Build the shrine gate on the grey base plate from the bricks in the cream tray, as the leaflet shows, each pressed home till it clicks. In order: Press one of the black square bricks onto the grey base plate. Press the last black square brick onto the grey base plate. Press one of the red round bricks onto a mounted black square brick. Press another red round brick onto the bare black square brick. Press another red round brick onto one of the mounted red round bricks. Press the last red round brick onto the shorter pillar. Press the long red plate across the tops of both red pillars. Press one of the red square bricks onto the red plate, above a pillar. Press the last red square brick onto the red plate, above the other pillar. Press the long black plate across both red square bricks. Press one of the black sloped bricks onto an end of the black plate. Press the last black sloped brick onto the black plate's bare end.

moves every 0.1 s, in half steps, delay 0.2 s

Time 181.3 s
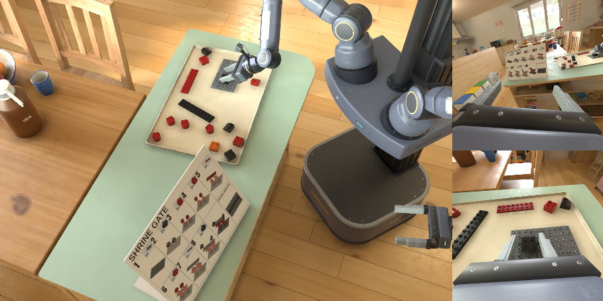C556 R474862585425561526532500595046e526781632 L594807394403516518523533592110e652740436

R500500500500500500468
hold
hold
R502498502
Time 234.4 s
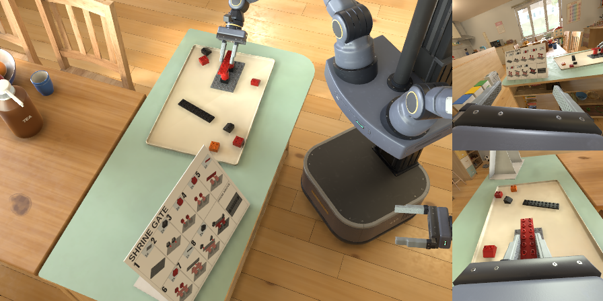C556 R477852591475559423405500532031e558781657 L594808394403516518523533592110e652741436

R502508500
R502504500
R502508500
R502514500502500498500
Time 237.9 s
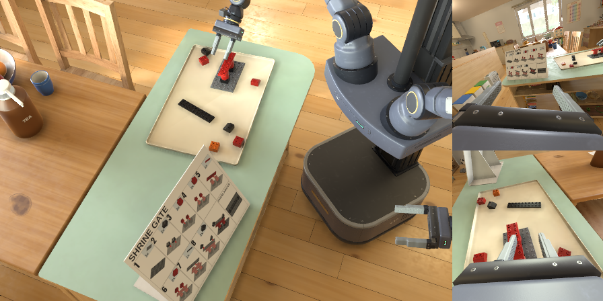C556 R469849597459560432415501552046e559776656 L594808394403516518523533592110e652740436

R458506536504534499500
R458512536502534498500
R460518535502534498500
R465532532502530498500
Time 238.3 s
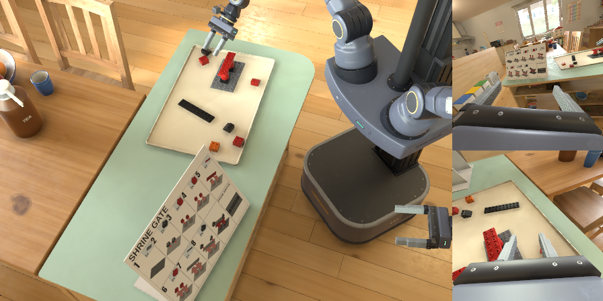C556 R461850604446562444428501570046e557773654 L594808394403516518523533592110e653740436

R472542527502524498500
R485544515502514500500
R497538505500506500500
R502522502
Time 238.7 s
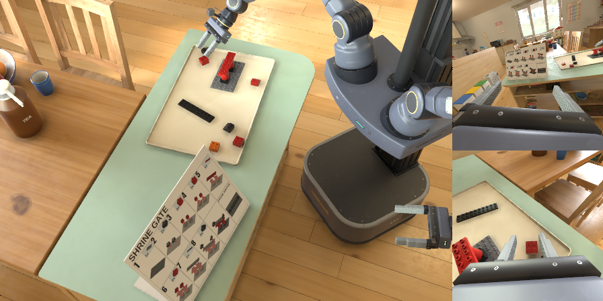C556 R453855611436564458446500584046e552774652 L594808394403516518523533592110e653740436

R502506500
hold
hold
R502518500
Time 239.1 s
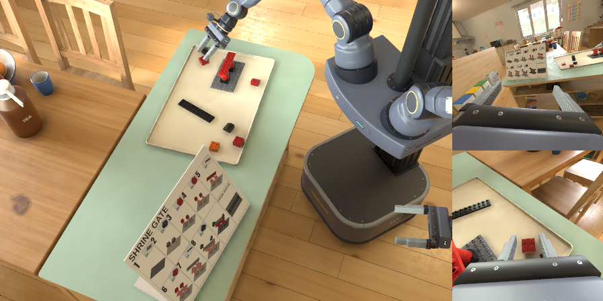C556 R451862612434564461450501587046e551778653 L594808394403516518523533592110e653740436

R502538500
R502538500
R502526500
hold
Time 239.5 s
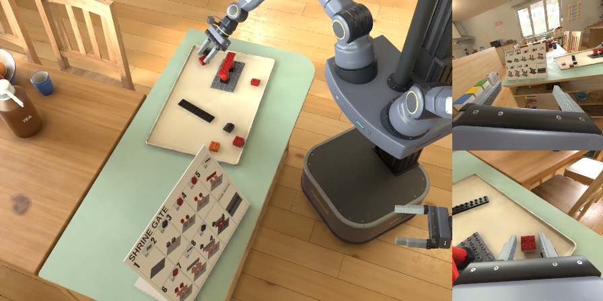C556 R451867612434564461450501587046e550781653 L594808394403516518523533592110e653740436

hold
hold
R502500500502500500460
R502500500500500500460
R500498500500500500460
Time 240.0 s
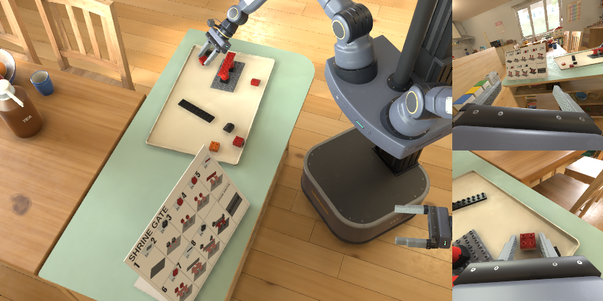C556 R451869612434564461450500587046e549784654 L594808394403516518523533592110e653740436

hold
R502498500500500500469
hold
hold
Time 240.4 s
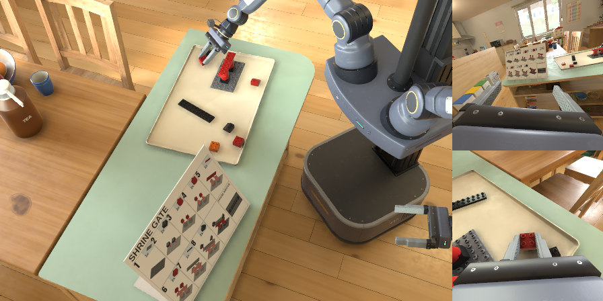C556 R451869612434565462450500587031e549784654 L594808394403516518523533592110e653740436

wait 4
R500478500
R502456498500502500500
R507434493500506500500
R513426486500512500500
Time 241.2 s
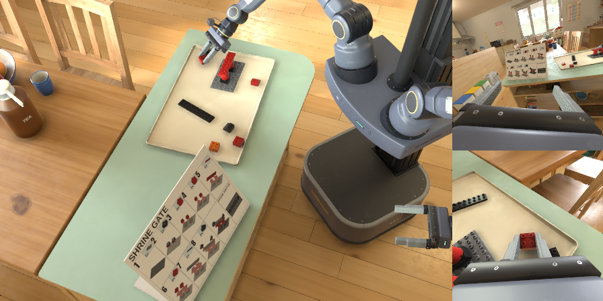C556 R451867612434565462450500587031e549783653 L594808394403516518523533592110e653740436

R519428475500522500500
R526438464500532500500
R531454459500536500500
R535468460500538500500e486428438
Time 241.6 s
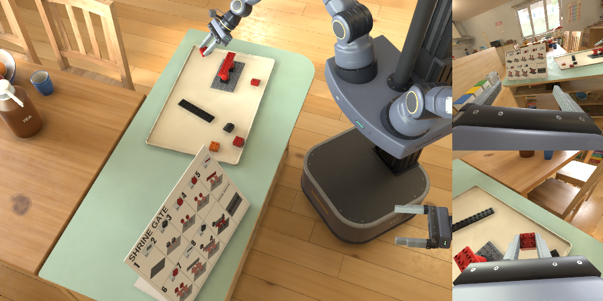C556 R454852608430565470461500592031e552767648 L594808394403516518523533592110e653740436

R534480462500538500500e480442437
R532486462500536500500e478456440
R534488462500536500500
R534490462500538500500
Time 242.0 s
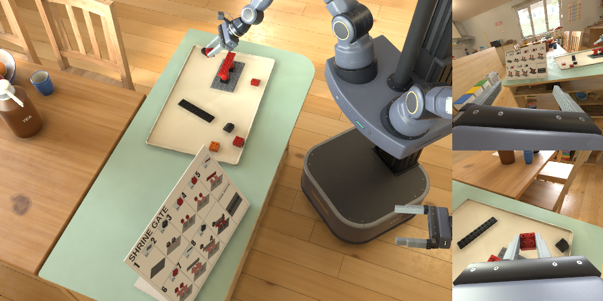C556 R461846599424565491488500599031e549751636 L594808394403516518523533592110e653740436

R537492461500538500500
R536496463500536500500
R533502468500534500500
R528510473500528500500
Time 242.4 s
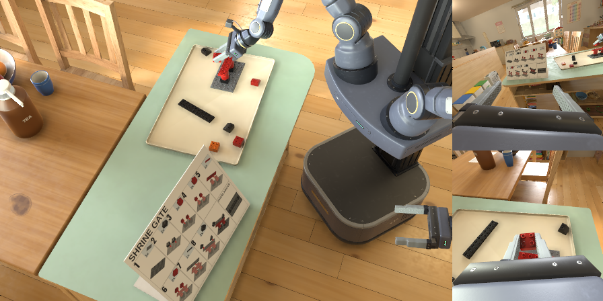C556 R468844591424564511515501599031e544747626 L594808394403516518523533592110e652741436

R518524481500518500500
R510532492
R502522500500502500500
hold
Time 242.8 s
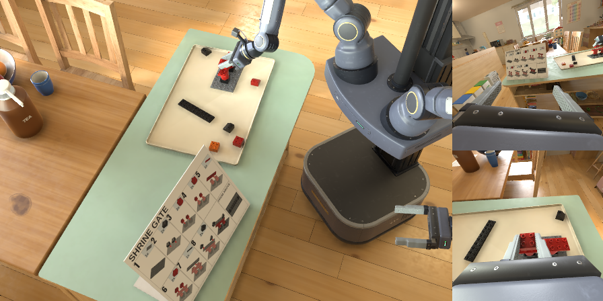C556 R473848586428565524532500595031e535751621 L594808394403516518523533592110e652741436

hold
R502500500
hold
R502504500
R502508500
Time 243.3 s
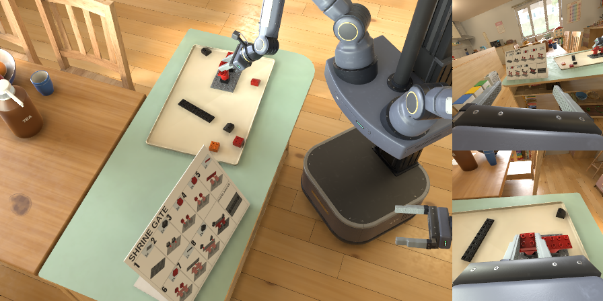C556 R473850586428565525532500595031e533753620 L594808394403516518523533592110e653741436

hold
R500504502
R502508502500500498500
R502514502
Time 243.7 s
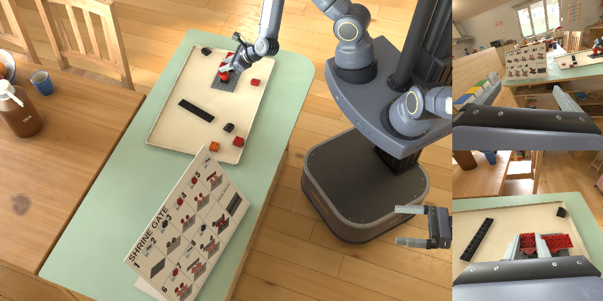C556 R474851585428565525532500595031e532755621 L594808394403516518523533592110e653741436

R502522500499500496500
R502524500497500495500
R502524500497500493500
hold
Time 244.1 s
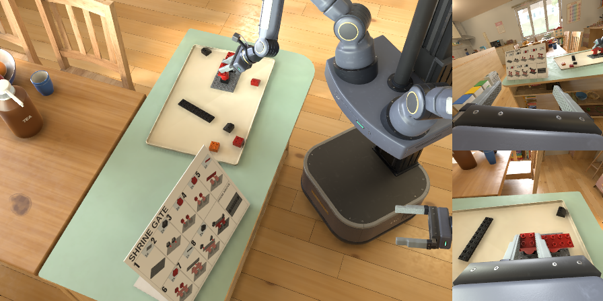C556 R474852585428564525532500595031e531756620 L594808394403516518523533592110e652741436

hold
R502508502498500498500
R502502502500500502515
hold
R500502502
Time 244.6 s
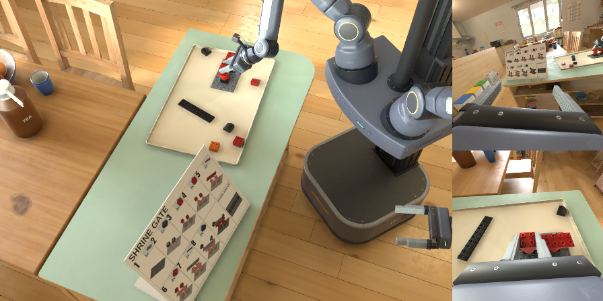C556 R474853585428565525532500595031e531756620 L594808394403516518523533592110e652741436

R500500502
hold
hold
R500480500
R501458494
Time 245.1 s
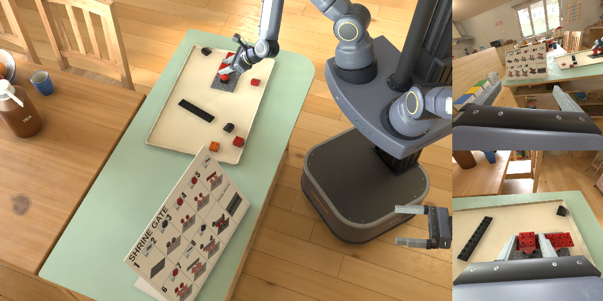C556 R474853586428564525532500595046e530756620 L594808394403516518523533592110e653741436

R505446475500502500500
R510450449
R512474421500504502500
R515502405502506502500
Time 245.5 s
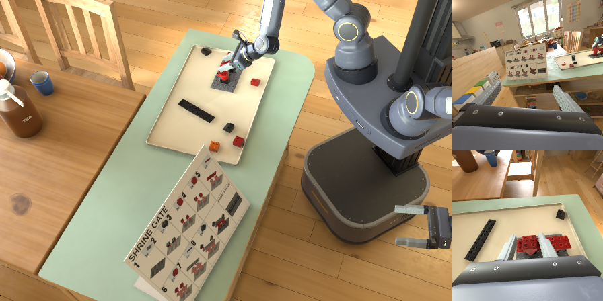C556 R474846583428564525533500594046e534751618 L594808394403516518523533592110e653741436

R517522395502506502500e424558425
R517530397502506502500e429564418
R519532400500506502500e439564408
R519532398500506502500e451560402
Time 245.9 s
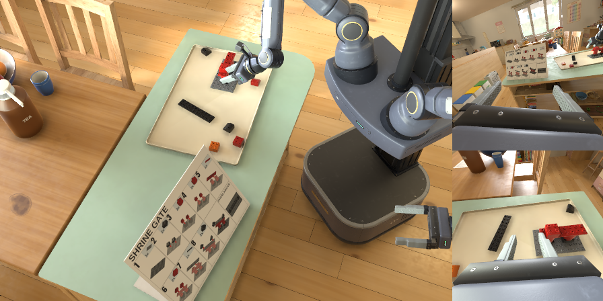C556 R477845564428563528536500593046e524756606 L594808394403516518523533592110e652740436

R519530398500506502500
R517532395502506502500
R517532397502504502500
R516532401500504502500
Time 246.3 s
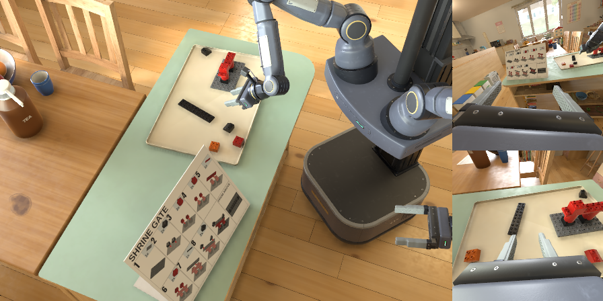C556 R481852542429562532541500591046e513769585 L594808394403516518523533592110e653740436

R517528409500504502500
R515524419500504502500
R511518437500504502500
R507514458
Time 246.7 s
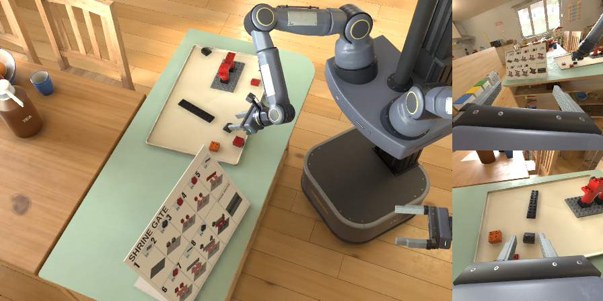C556 R484859520429561535544500590046e511779563 L594808394403516518523533592110e653740436

R504508478
hold
hold
R500498502
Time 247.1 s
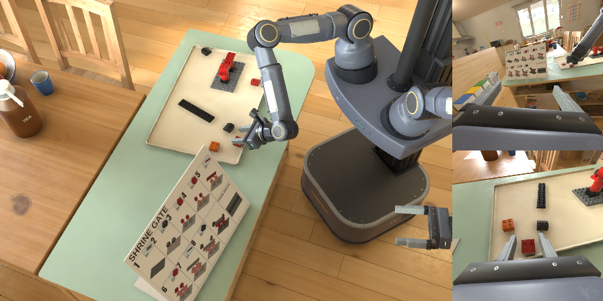C556 R486862510429560537546500589046e513785553 L594808394403516518523533592110e653740436

R500502502
R500518502e496524497
R500536502e498530491
R502536502e500526490
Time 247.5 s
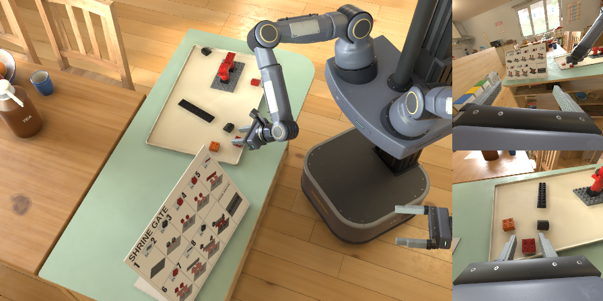C556 R486862510429560536546500589046e513785553 L594808394403516518523533592110e653740436

R502524502e499520494
R502512502500500500500
hold
hold
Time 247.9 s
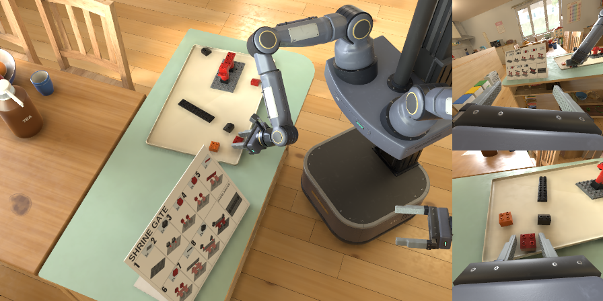C556 R486869510429560536546500589046e513790552 L594808394403516518523533592110e653741436

R500498502500500500460
R500498502500500500460
R502500502500500500460
hold
R502498502500500500462
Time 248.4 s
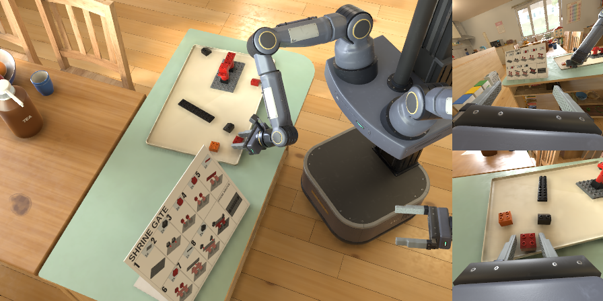C556 R486869510429560537546500589045e513790552 L594808394403516518523533592110e653740436

R500498502
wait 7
R501498504
hold
hold
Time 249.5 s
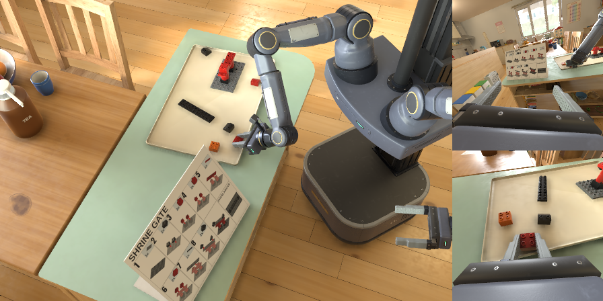C556 R486869510429560537546499589031e513791552 L594808394403516518523533592110e653740436

R500498502
hold
R500496502
R501480504
R500460508
R498446528
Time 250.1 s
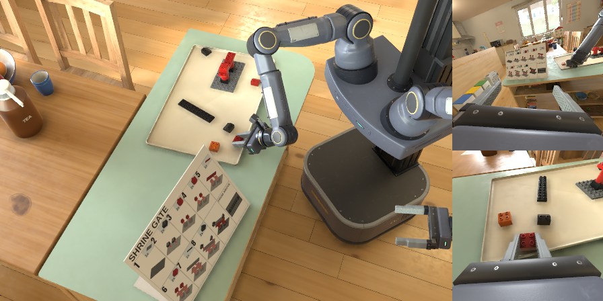C556 R485869510429560537546499589031e513790552 L594808394403516518523533592110e653740436

R495444552500498500500
R494452576500496500500
R495462593500496500500
R494470601500496500500
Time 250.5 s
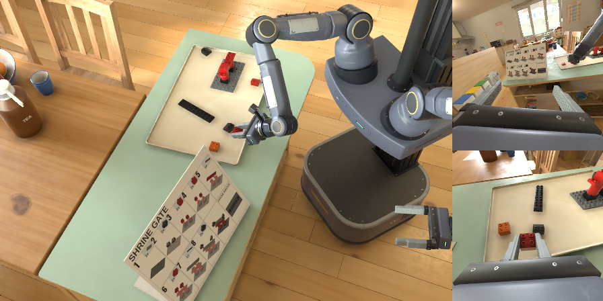C556 R485859516429560536545500589031e512782559 L594808394403516518523533592110e653740436

R492474607500496500500
R492476607500496500500e513458597
R492476607500496500500e521458598
R493476605500496500500
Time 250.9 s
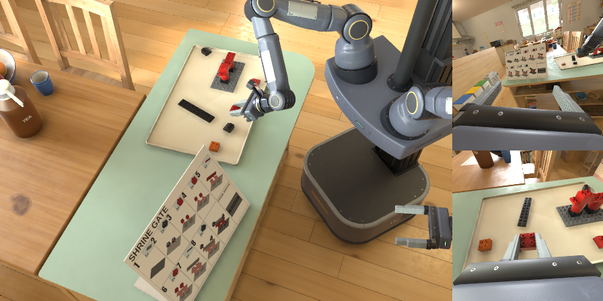C556 R483852536428560533542500591031e512771578 L594808394403516519523533592110e653740436

R493476605502496500500
R492476607502496500500
R493478603500496500500
R493478605500496500500
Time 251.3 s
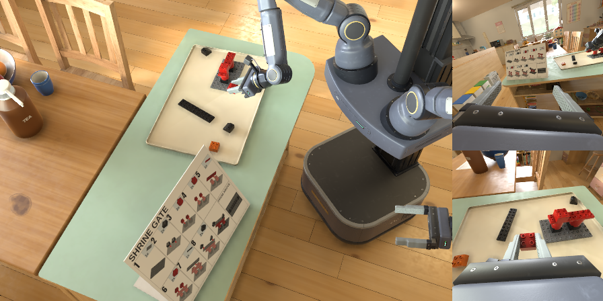C556 R482847558426560531539499592031e519760599 L594808394403516519523533592110e653740436

R493478605500496500500
R493482605500496500500
R493488603500496500500e575462552
R496506589500496500500e550486545
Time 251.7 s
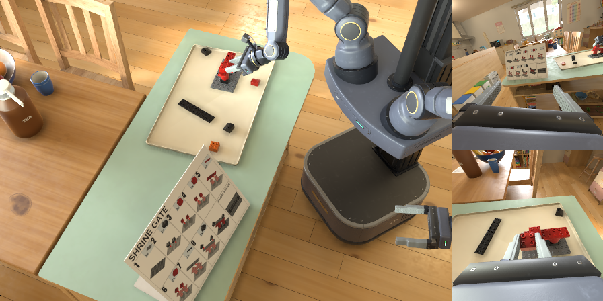C556 R480843580426560529536499593031e533749615 L594808394403516519523533592110e653740436

R496526569
R498538540500498500500
R499538516
R502522502
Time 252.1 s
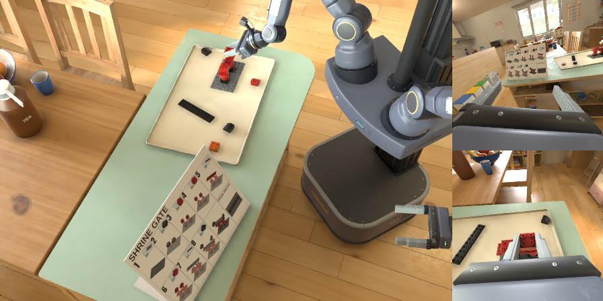C556 R479843597425560527533499594031e543745624 L594808394403516518523533592110e653740436

R502508500
R502500500
hold
hold
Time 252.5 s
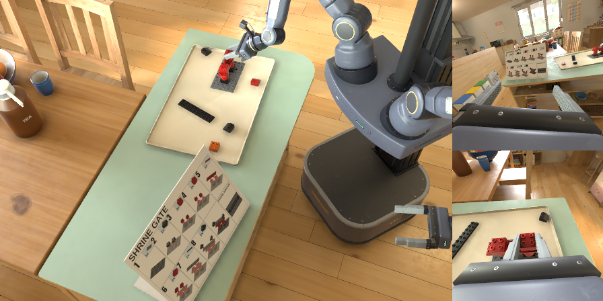C556 R479850601425560526533499595031e540750626 L594808394403516518523533592110e652740436

R502504500
R502508498
R502508500
R502504502
R502508502
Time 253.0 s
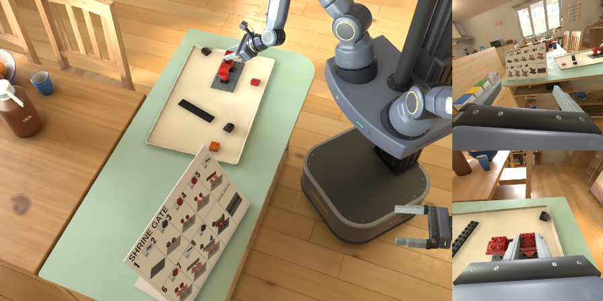C556 R479851600425560526533499595031e539751626 L594808394403516518523533592110e653740436

R502514502498500498500
R502520502497500495500
R502524500497500493500
hold
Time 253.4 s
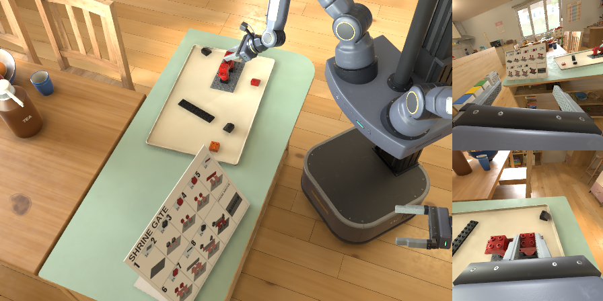C556 R479852600425560526532499595031e538752627 L594808394403516518523533592110e653740436

hold
hold
R502510502498500498500
R502502502500500500515
R502500502
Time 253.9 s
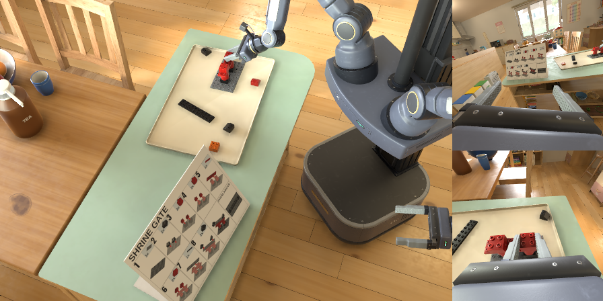C556 R479852600425560526532499595031e538753627 L594808394403516518523533592110e652741436

hold
hold
hold
hold
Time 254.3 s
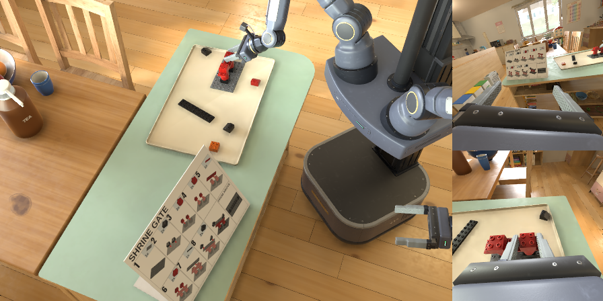C556 R479852601425560526532499595044e538753627 L594808394403516518523533592110e652741436

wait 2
R502480500
R499462496
R491448484500504502500
R480448469500506502500
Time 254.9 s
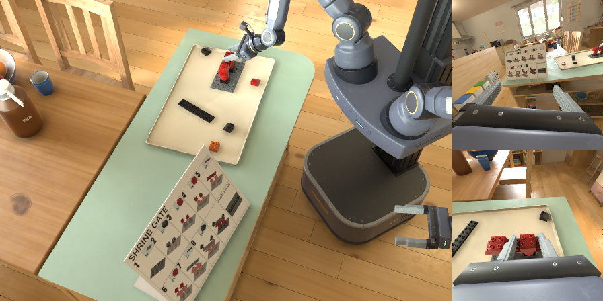C556 R479850600425560526532499595046e539751627 L594808394403516518523533592110e652740436

R466464448500510500500
R455490431500512500500
R450510424500514500500
R449520422500514502500
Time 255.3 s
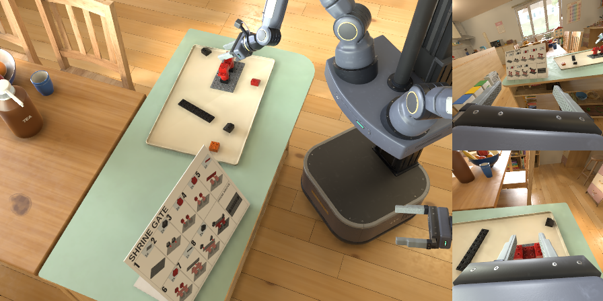C556 R473841592426560530538499593046e540745621 L594808394403516518523533592110e653740436

R451524422500514502500
R452524427500514502500
R452524427500514500500
R452524427500514500500e449564432
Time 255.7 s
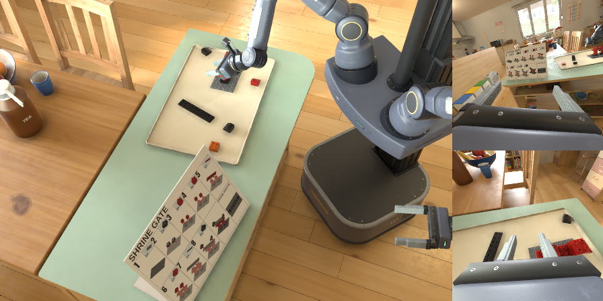C556 R462846575429560538547500588046e524757609 L594808394403516518523533592110e652740436

R452526425500512502500
R454530427500512502500
R460534439502510502500
R467538450500508502500
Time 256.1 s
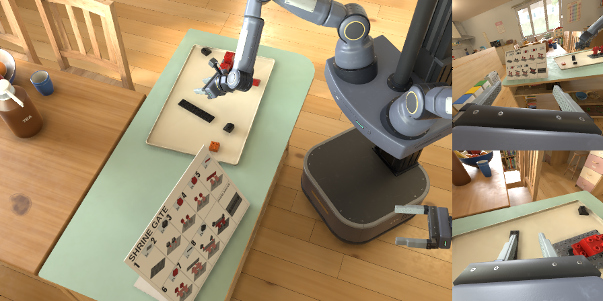C556 R451852559433559545556500583046e513770595 L594808394403516518523533592110e653740436

R483538474500504502500
R494536491
R500520500
R500506502
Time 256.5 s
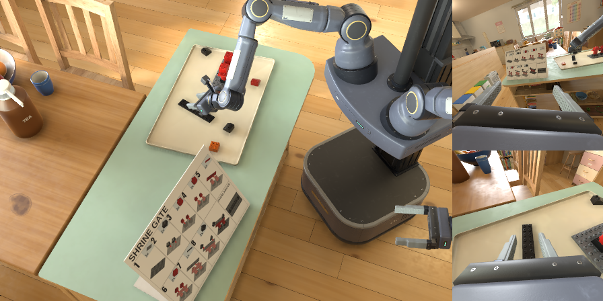C556 R446860550436559549560499580046e509781582 L594808394403516518523533592110e653740436

hold
hold
R502522502
R502544502
R502544502
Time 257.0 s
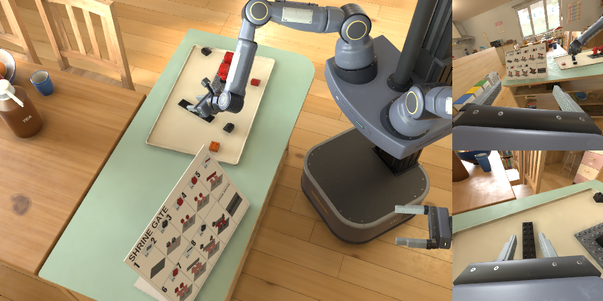C556 R445862550435559549560500580046e508783581 L594808394403516518523533592110e653740436

R502528500
hold
hold
R500498502
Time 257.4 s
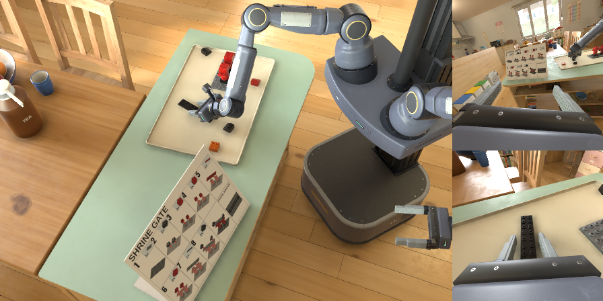C556 R445870550435559549560500580046e507788579 L594808394403516518523533592110e653740436

R500500502500502500460
R502500502500502500460
R502498500498500500460
R502498502498500500462
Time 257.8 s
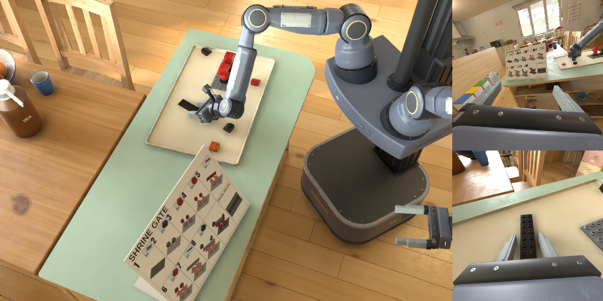C556 R445870550436559549561500580046e507789579 L594808394403516518523533592110e653740436

R500498502500500500500
hold
hold
R502500502
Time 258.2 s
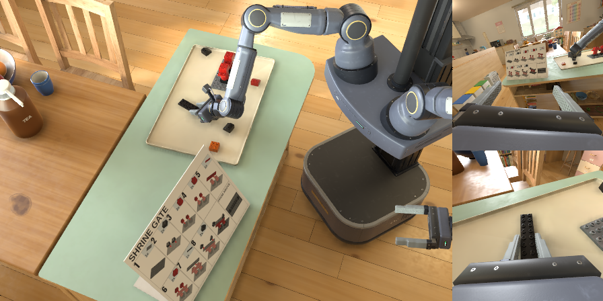C556 R445870550436559549561500579031e507789579 L594808394403516518523533592110e653740436

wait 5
R502476502
R502450502
R501422504500496500500
R504408509500490500500
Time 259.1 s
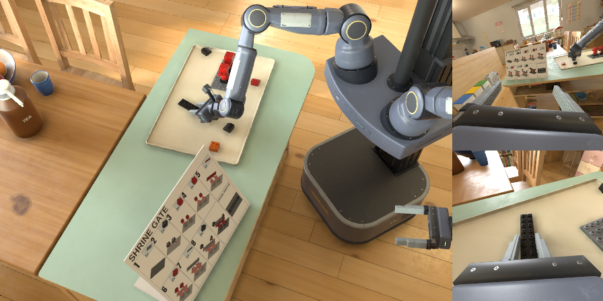C556 R445869550436559549561500580031e507788580 L594808394403516518523533592110e653740436

R512404523500474500500e528418571
R519416537500456500500
R525444546500444500500
R529472547500438500500
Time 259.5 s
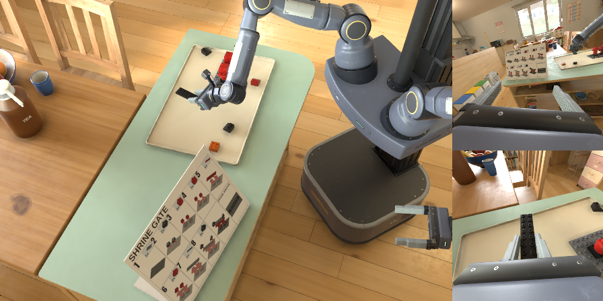C556 R446851552431559543553500585031e511774588 L594808394403516518523533592110e653740436

R531492547500436500500
R533496548498436500500
R535498546498436500500
R537498546500436500500
